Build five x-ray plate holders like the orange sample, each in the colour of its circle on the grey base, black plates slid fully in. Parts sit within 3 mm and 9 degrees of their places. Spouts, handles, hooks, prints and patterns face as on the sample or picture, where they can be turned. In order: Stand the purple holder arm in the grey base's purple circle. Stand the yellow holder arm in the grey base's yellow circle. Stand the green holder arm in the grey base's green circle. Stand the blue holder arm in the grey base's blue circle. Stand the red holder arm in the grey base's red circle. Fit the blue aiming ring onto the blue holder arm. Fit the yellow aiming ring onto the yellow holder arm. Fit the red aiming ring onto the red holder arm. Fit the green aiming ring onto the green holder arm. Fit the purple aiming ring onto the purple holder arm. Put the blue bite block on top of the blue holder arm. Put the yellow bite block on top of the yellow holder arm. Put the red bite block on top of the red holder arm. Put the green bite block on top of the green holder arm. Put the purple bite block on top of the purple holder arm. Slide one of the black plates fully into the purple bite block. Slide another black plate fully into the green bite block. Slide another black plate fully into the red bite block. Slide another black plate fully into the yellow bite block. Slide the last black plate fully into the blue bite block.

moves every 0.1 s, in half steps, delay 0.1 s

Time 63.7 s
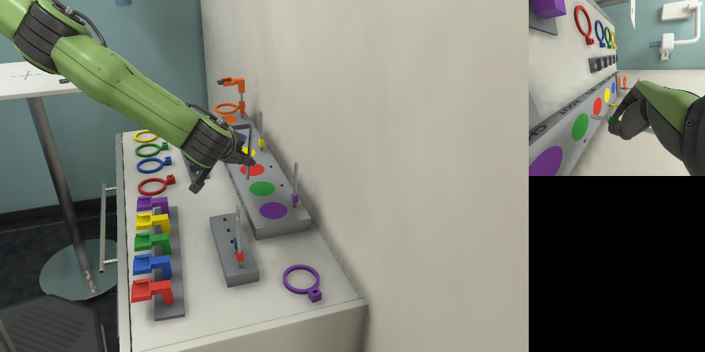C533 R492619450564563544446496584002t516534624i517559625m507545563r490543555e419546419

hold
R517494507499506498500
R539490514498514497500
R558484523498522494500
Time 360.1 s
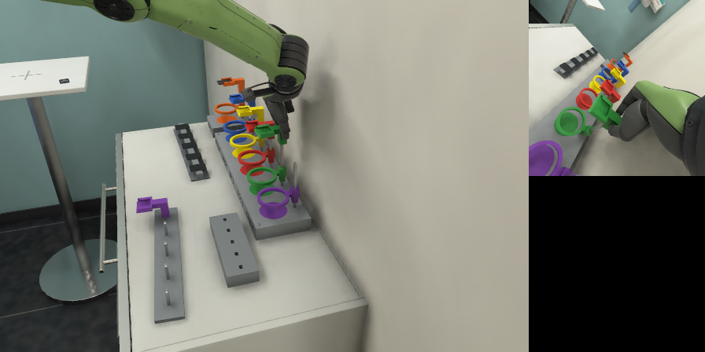C533 R511605457523597510471497596005t515531624i516559625m507545563r490543556e453522406

R497508500500500497500
R499508498
R499508498
R499508498500502500500
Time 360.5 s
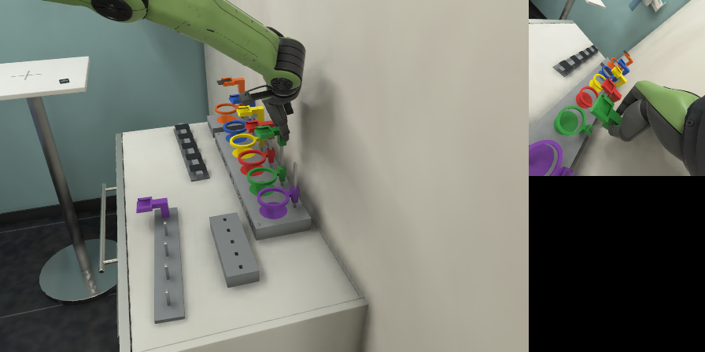C533 R511606456525596511471497596005t515532624i516559625m507545563r490543556e453522405

hold
hold
hold
R499508498
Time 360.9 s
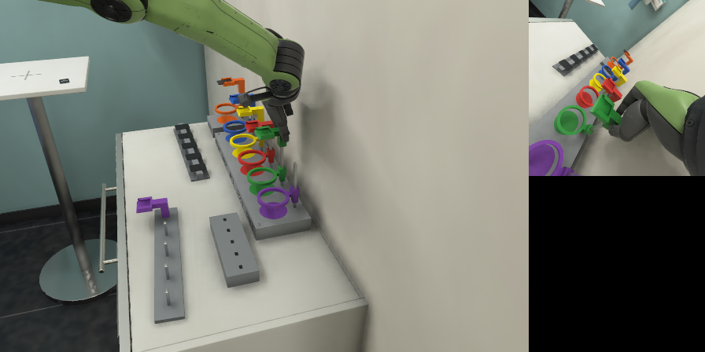C533 R511607456525596511472497596005t515532624i516559625m507545563r490543556e453523405

R499516498e500514500
R499522498e500522500
R500520500e500518500
Rt505518495i503483494m500500499
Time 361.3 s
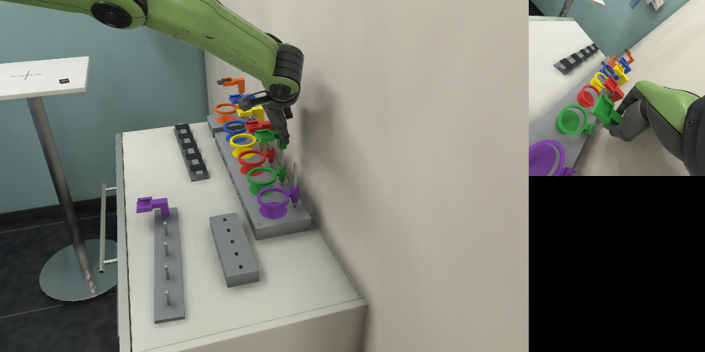C533 R511609456525596511472497596005t514532624i516559625m507545563r490543556e453525405

hold
hold
R498508497
hold
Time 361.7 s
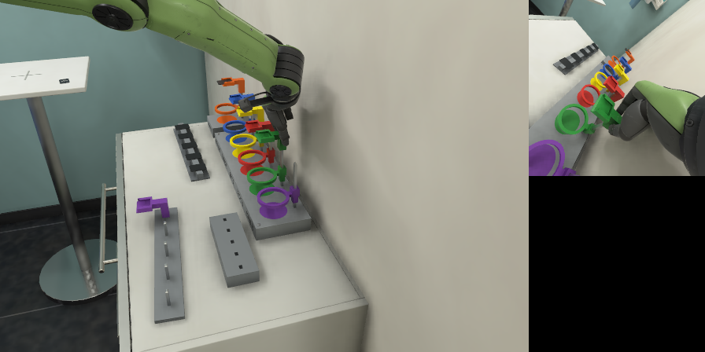C533 R511609457525596511472497596005t515532624i516559626m507545562r490543556e453525405

hold
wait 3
R499512498
R499524498e499518498
R499536498e499530498
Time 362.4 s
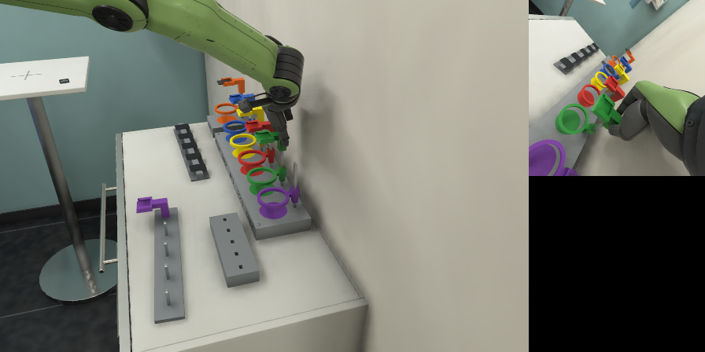C533 R511610457525596511472497596005t515532624i516559626m507545562r490543556e453526405

R499538498e499532498
R500528497e499522498
R499514498
hold
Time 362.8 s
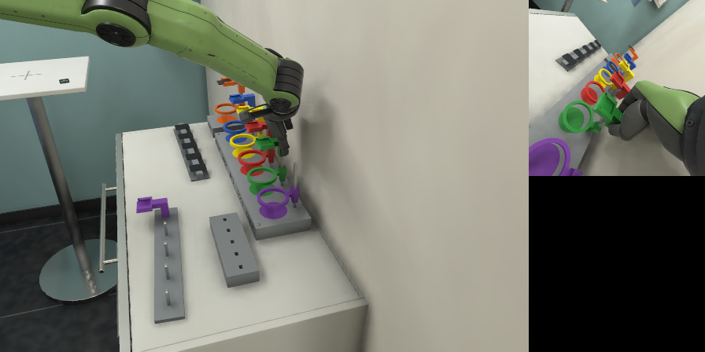C533 R511615457525596511472497596005t515532624i516559626m507545562r490543556e453531405

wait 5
R500504497500500503500
R500500497t503513496i502486495
Rt501505499i501495499
R500500500t500499500i500501500
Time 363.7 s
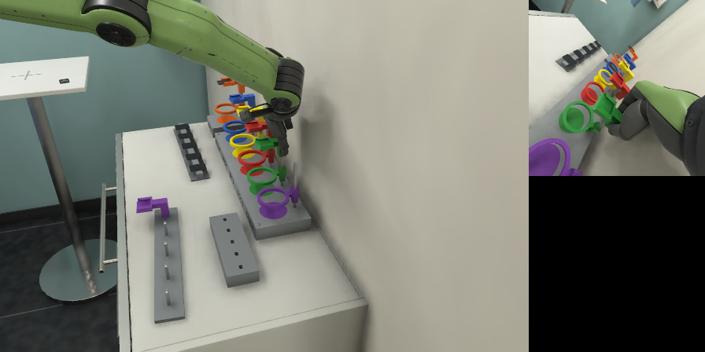C533 R511615457524596511472497596005t516532624i516559626m507545562r490543556e453531405

Rt500498500i500502500
Rt500497500i500503500
Rt500496500i500504500
Rt500494500i500507500m500499505r500498504
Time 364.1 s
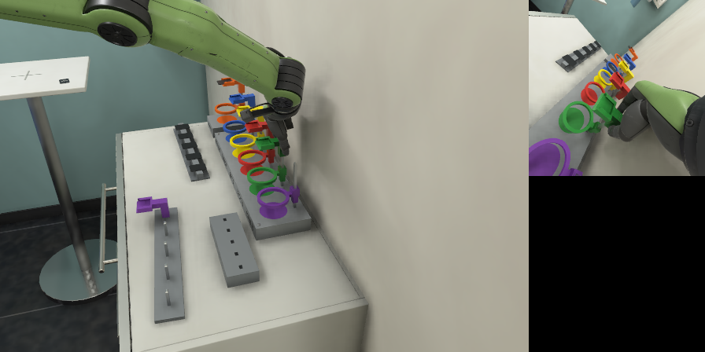C533 R511615457524597510472497596009t515529624i516562626m507545562r490543556e453531405

Rt500497500m500499504r500499505
Rm499498508r500499505
R497498500498500501500t500498500i500503500m499499507r500499505
R499492498500498503500m500500506r500499505
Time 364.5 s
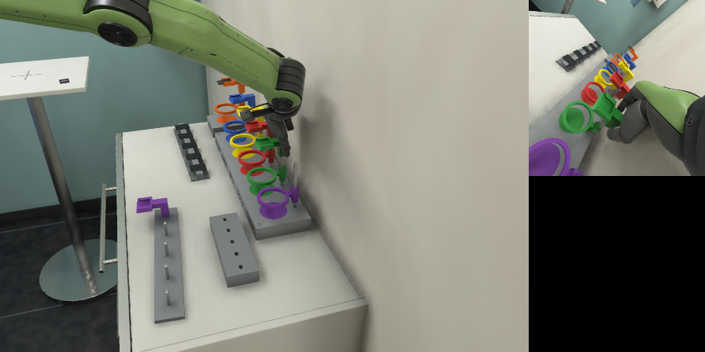C533 R511615456524597510472497596016t515525624i516569626m507543567r490542561e453531405

R500484500498496504500m500501503r500499504
R498474501499494506500m500501502
R498466501499494508500
R500456500500494510500
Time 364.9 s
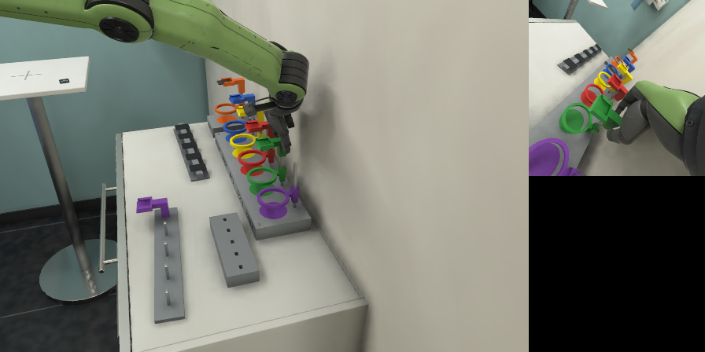C533 R511611456521597510469497595019t515523624i516571626m506543573r490540566e454530407

R500450500500494510500
R500454500501496512500
R499462498501498509500
R497478500501498504500
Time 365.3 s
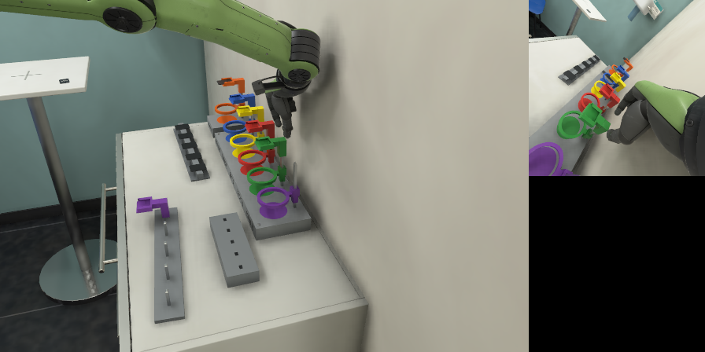C533 R511602456513599511466494594019t515523624i516571626m506544574r490540566e454527410

R497492500
hold
R499500498500500500500
B500500499
B500500490
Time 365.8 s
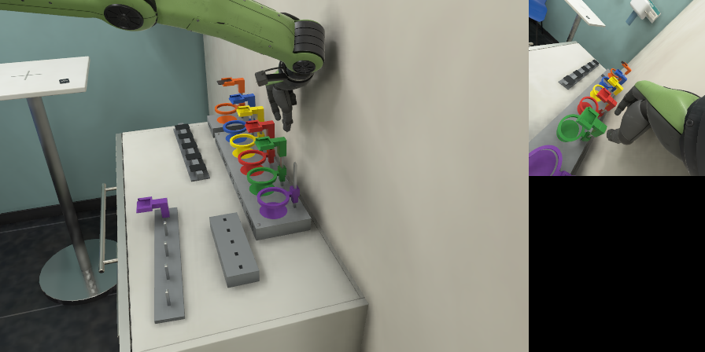C533 R511599456510599511465493593019t515523624i516571626m506544574r490540566e454527410

B500500474
R500500497 B500500456
R501500494 B500500443
R500500493 B500500437
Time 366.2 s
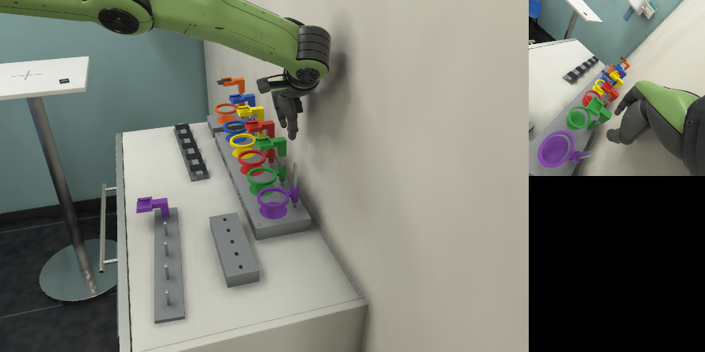C533 R516599439511599510474494596019t515523624i516571626m506544574r490540566e455527395

B500500438
B500500445
R500498503 B500500458
R501498504 B500500474
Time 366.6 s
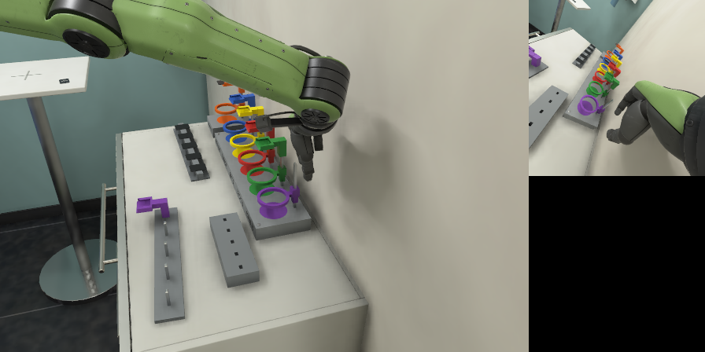C533 R520599407513599508490493599019t515523624i516571626m506544574r490540566e453527377

hold
R500500507
hold
hold
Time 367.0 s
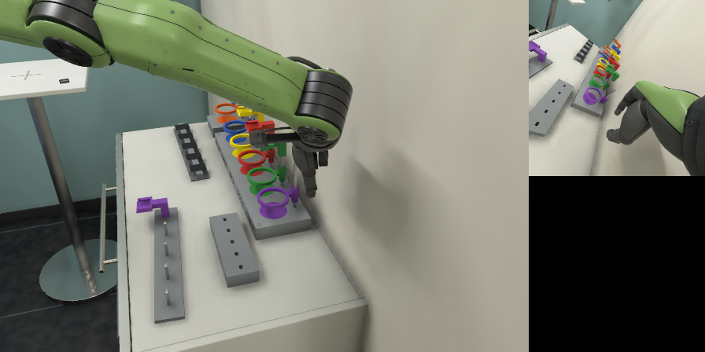C533 R520599399513599508494493600019t515523624i516571626m506544574r490540566e452527372

hold
hold
R481508511500496507500
R458518524499490516500
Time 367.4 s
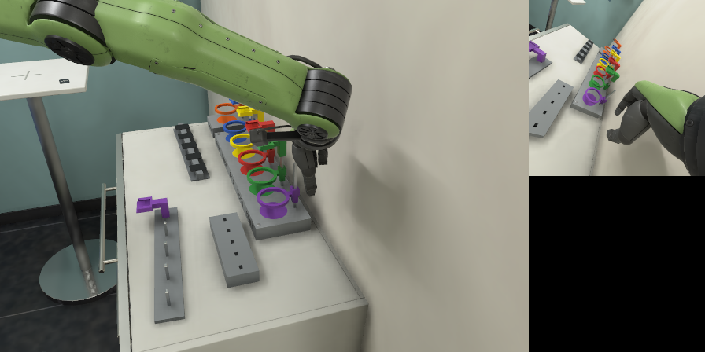C533 R520599399513599508494493600019t515523624i516571626m506544574r490540566e452527372

R439526535496484522500
R424532541497482527500
R417534545497482527500
R414534545496482525500
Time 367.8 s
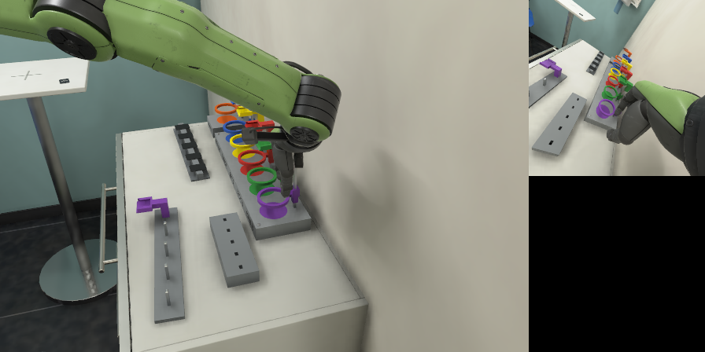C533 R507605406497600506485494599019t515523624i516571626m506544574r490540566e453525373

R414534545494484523500
R415534547497486519500
R414538548498486514500
R415540549497486509500
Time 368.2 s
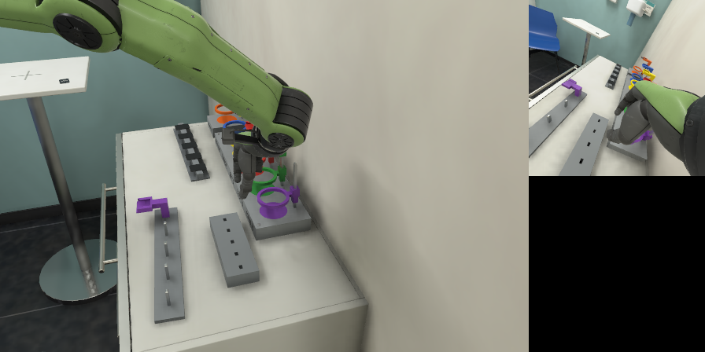C533 R488612415480598501474493596019t515523624i516571626m506544574r490540566e454523376

R422542549496488501500
R431546548497492492500
R442544543500496486500
R452540536499498481500
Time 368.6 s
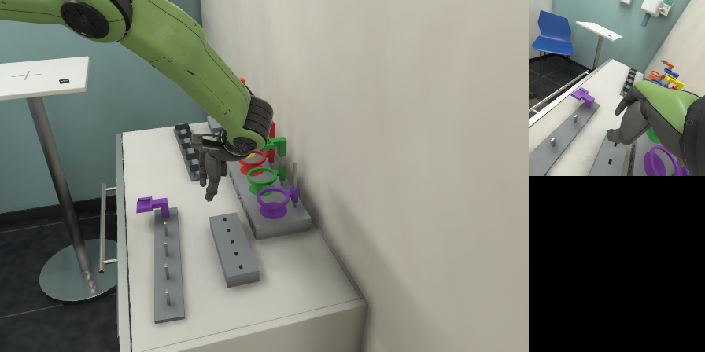C533 R471622426479598496466496594019t515523624i516571626m506544574r490540566e455522380

R463534531500498478500
R468530527500500476500
R471526525502500474500
R473520521499500474500
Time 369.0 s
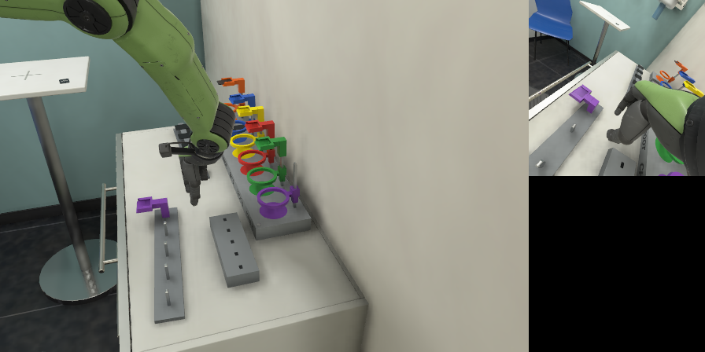C533 R463630433495600496465502594019t515523624i516571626m506544574r490540566e455521381

R474516515499502474500
R475512513499502474500
R475508510499502474500
R475502505499502474500
